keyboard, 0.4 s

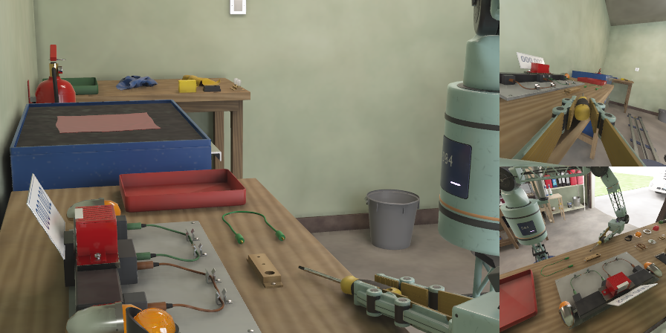R 184 411 962, -62 7 78, 78 0 62, 32. Camera 434, 0 23 97, 100 0 0

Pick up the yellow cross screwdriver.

> a15 r55 w2 k1 e3 l9 x32
